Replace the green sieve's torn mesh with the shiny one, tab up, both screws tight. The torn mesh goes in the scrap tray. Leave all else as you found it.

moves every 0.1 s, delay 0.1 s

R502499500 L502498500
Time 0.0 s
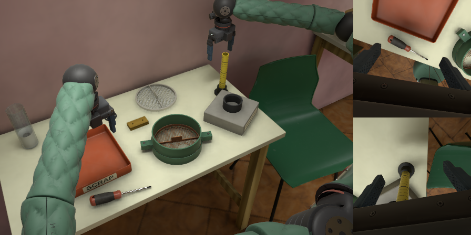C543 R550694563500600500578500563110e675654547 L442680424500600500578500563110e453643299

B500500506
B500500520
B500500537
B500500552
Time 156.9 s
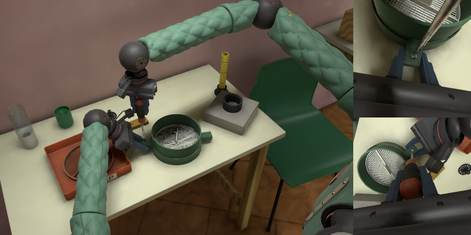C543 R473685460501600500401501516028e583626523 L475728460570570513518500402026e459700329

R501499499500442500500e493518501
R502499500500443500500
R501498500500443500500e494517501
R501499500499446500500
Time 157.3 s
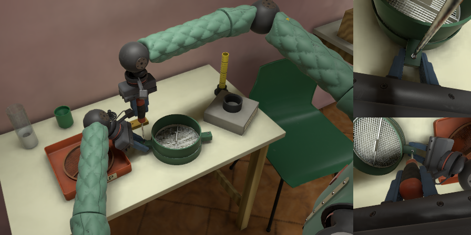C543 R473684460500600501420501440028e582631524 L475728460570570513518500402026e459700329

R501498500500466500500
R502498500500487500500e496506498
R502498500
hold
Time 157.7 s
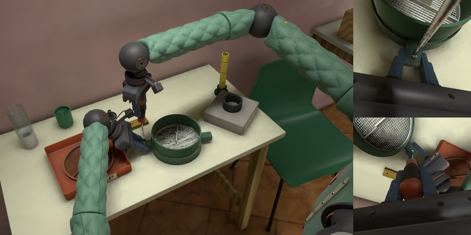C543 R473685460500600501460501408028e581634525 L475728460570570513518500402026e459700329

hold
hold
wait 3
R502503500
R501506500500503500500
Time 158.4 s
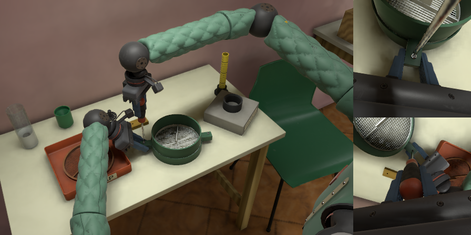C543 R473685460500600501460501408028e581634525 L475728460570570513518500402026e459700329

R501505500500522500500
R501504500500543500500e497498497
R502504500500554501500e498495497
R502504500500557501500e498495497
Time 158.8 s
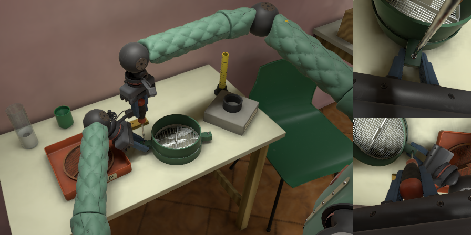C543 R473685460501600500428501431028e581633524 L475728460570570513518500402026e459700329

R502504501500558500500e497496496
R501504501500558500500e496495495
R501504500500558500500e497494495
R502504500501557500500e496493494
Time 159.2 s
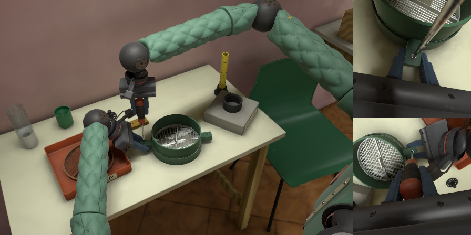C543 R473685460501600500400501504028e583628523 L475728460570570513518500402026e459700329

R502504500501558500500e496492494
R502504500501558500500e496492494
R502504500501558500500e496491493
R502504500501558499500e496491492
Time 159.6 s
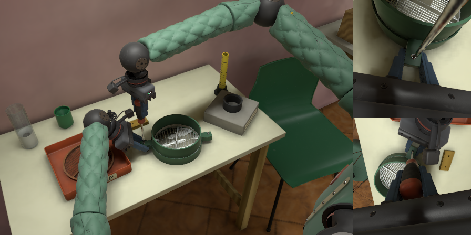C543 R473685460500600500442500582028e584621521 L475728460570570513518500402026e459700329

R502504500500557499500e496490492
R502504500500559499500e495490491
R502504500500557499500e495490491
R502504500500557499500e495490490
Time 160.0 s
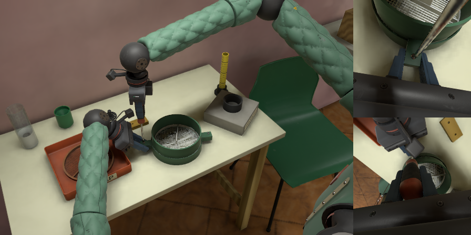C543 R473685460499600499509501600028e584615519 L475728460570570513518500402026e459700329

R502504500500557499500e495489489
R502504500500558499500e495488488
R502504500500558499500e494487487
R502504500500557499500e494487487
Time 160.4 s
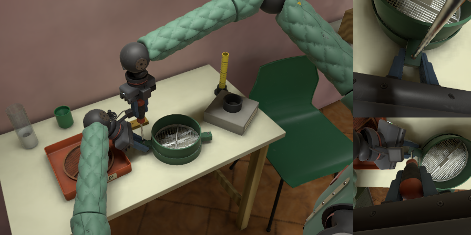C543 R472685460499600500578501562028e585607515 L475728460570570513518500402026e459700329

R502504500500558499500e494487486
R502504500499558500500e494487485
R502504499500558500500e493486483
R502504499500553500500e492487483
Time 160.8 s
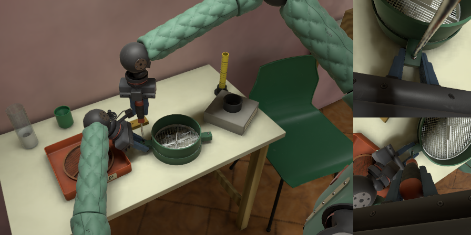C543 R472685460499600500599501487028e586598510 L475728460570570513518500402026e459700329

R502504500499536500500e492494488
R502504500499514500500
hold
hold
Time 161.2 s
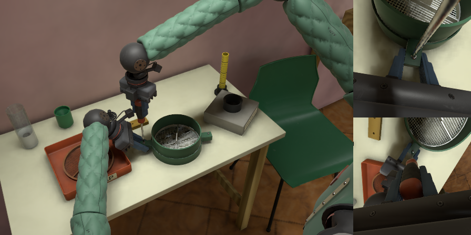C543 R472685460499600501586501448028e586592505 L475728460570570513518500402026e459700329

R502500500
R502496499499497500500
R502495499499482500500
R502496500500464500500e492522512
R503498501500454500500e491526513
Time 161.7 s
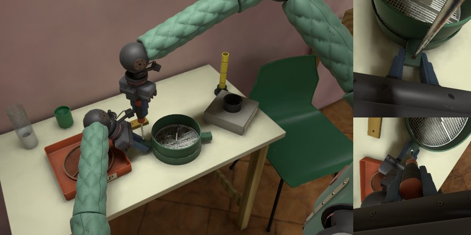C543 R472685460499600500590500457028e586593506 L475728460570570513518500402026e459700329

R502498500500452500500
R502498500500452500500e491528513
R502498500500453500500
R502498500500451500500e490525509
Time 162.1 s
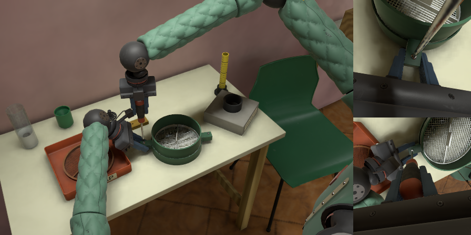C543 R473685460500600500598500521028e586601512 L475728460570570513518500402026e459700329

R502499500500452500500
R502498500500453500500e491523507
R502499500500454500500
R501499500500471500500
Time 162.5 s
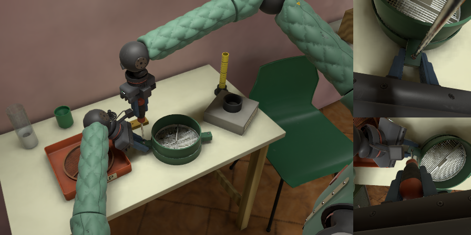C543 R473685460500600500562500578028e585609516 L475728460570570513518500402026e459700329

R502499500500489500500
hold
hold
R501503500e493506498
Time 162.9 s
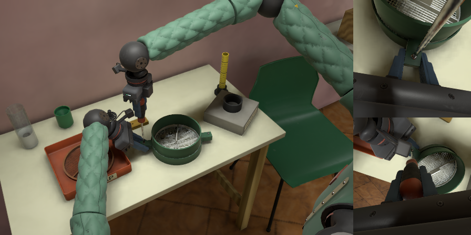C543 R473685460500600500540500592028e585612518 L475728460570570513518500402026e459700329

R501506501500503500500e493507498
R501505501500519500500e493502495
R501501500499536500500e494497493
R501501500500546500500
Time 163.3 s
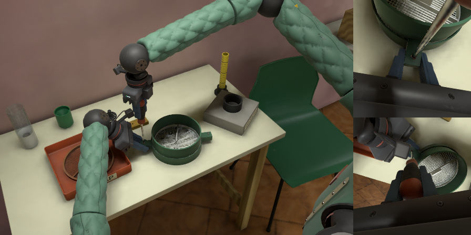C543 R473686460500600500549500587028e585611517 L475728460570570513518500402026e459700329

R501501499500548500500e494490489
R501501500500549500500
R501501500500548500500e495489488
R501501500500548500500
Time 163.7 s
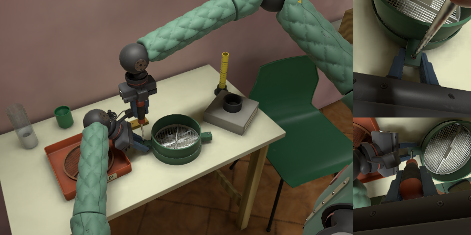C543 R473686460500600500595500531028e585603512 L475728460570570513518500402026e459700329

R501501500500549501500e494488486
R502501500501549501500
R502501500501545500500e494488484
R501501501500529500500
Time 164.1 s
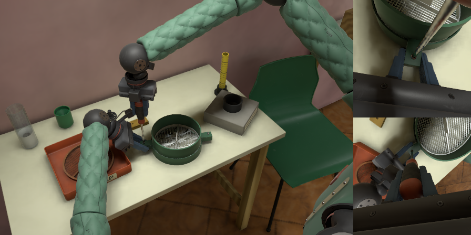C543 R472686460500600500596500472028e586597508 L475728460570570513518500402026e459700329

R501501501500512500500
hold
hold
R502497500
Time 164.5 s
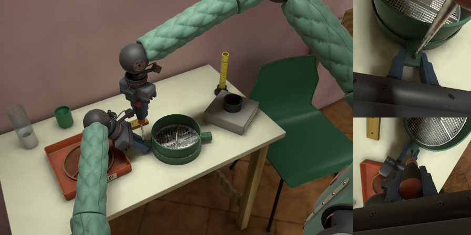C543 R472686460500600500585500448028e586594506 L475728460570570513518500402026e459700329

R502494500500496500500
R502493500500478500500e493513506
R502495500500457501500e492523513
R502498500500446501500e492529516
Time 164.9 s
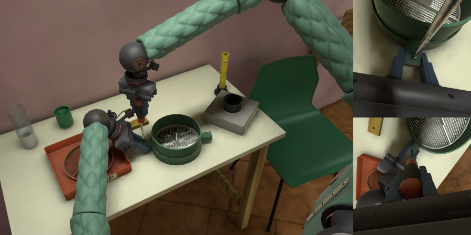C543 R472685460500600500594500466028e586594507 L475728460570570513518500402026e459700329

R502499501500443500500
R502498501500444500500e491530513
R502498500500444500500
R502499500500442500500e491527510
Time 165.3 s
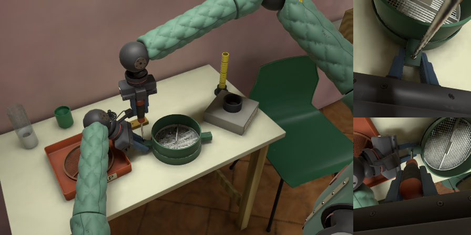C543 R473685460500600500590500544028e586604513 L475728460570570513518500402026e459700329

R502499500500443500500
R502498500500443500500e491526508
R502499500500444500500e491525506
R501498500500443500500
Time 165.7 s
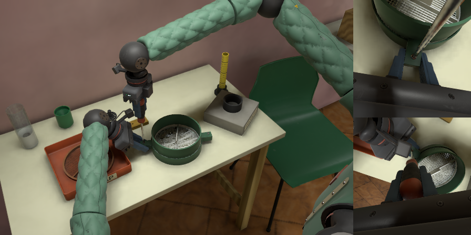C543 R473685460500600500531500595028e585612518 L475728460570570513518500402026e459700329

R502499500500442500500e491524505
R502498501500443500500
R502498501500443500500e492522504
R501499501500444500500e492521503
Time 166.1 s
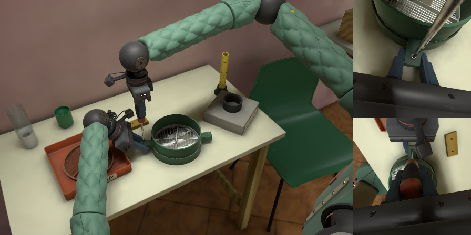C543 R473685460501600500452500587028e584619521 L475728460570570513518500402026e459700329

R501498500500443500500
R501498500500443500500e492521502
R502499500500443500500e492519501
R501498500500443501500
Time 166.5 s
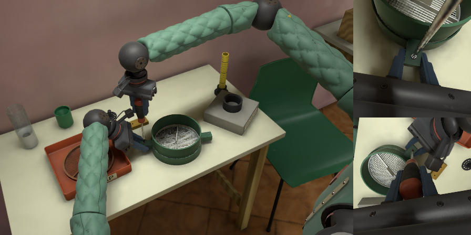C543 R473685460501600500403501525028e583626523 L475728460570570513518500402026e459700329

R501499500500444500500e493518501
R501499500500443500500
R501498500500442500500e492516499
R502499500500444500500
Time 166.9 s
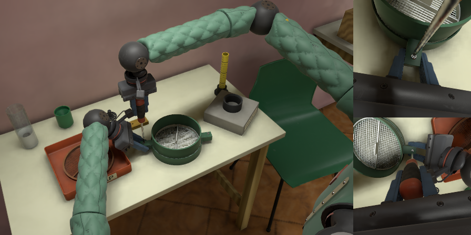C543 R472685460500600501415501447028e582631524 L475728460570570513518500402026e459700329

R502498500500448500500e495514500
R502499500499465500500
R501498500
R501498500500498500500
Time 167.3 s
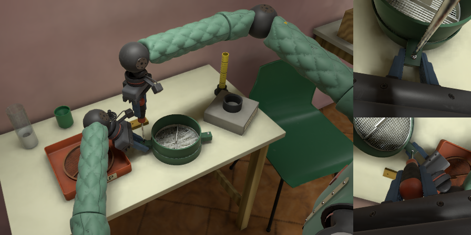C543 R473685460500600500460500409028e581635525 L475728460570570513518500402026e459700329

hold
hold
R502502500
R502506500500503500500
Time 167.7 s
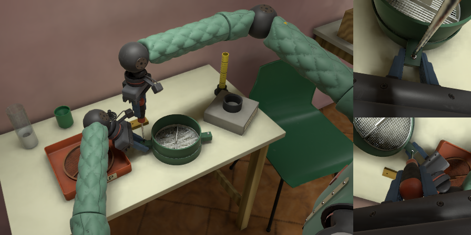C543 R472685460500600501460501408028e581635525 L475728460570570513518500402026e459700329

R502505500500522500500
R502502501500543500500e496497496
R502501501500555499500
R502501500500557499500e496494495
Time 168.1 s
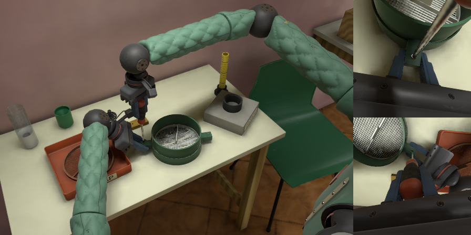C543 R472686460499600500428500431028e582635525 L475728460570570513518500402026e459700329

R502501500500557499500
R502501500500558499500e496493494
R502501500500558499500
R502501500500557499500e496492494
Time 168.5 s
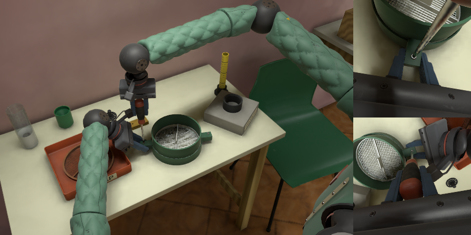C543 R472686460500600500400500504028e582630524 L475728460570570513518500402026e459700329

R502501500500558499500
R502501499500558500500e497491494
R502501499500558500500e497490493
R502501499500557500500
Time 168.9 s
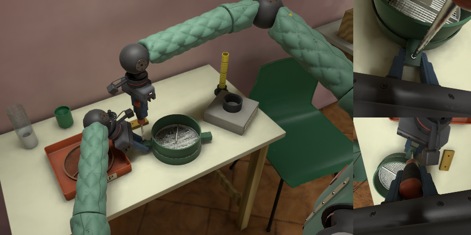C543 R473686460500600500442500581028e583622522 L475728460570570513518500402026e459700329

R502501499500558500500e496491493
R502501500499558500500e496490492
R501501500499558500500
R501501500499557500500e495490491
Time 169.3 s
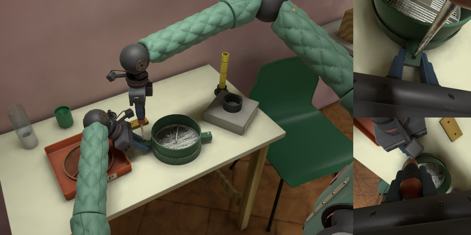C543 R473686460500600500510500600028e584617520 L475728460570570513518500402026e459700329

R501501499500556500500
R501501499500557500500e496488490
R501501499500557500500
R501501500500558501500e496486488
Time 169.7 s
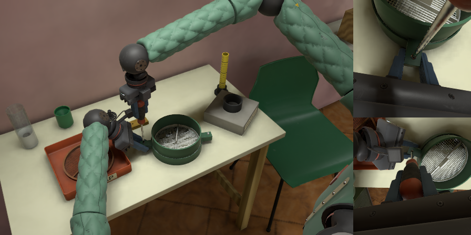C543 R472686460500600500584500554028e585608515 L475728460570570513518500402026e459700329

R501501500500558501500e496485486
R501501500500558501500
R501501500500556500500e494486485
R501501500500553500500
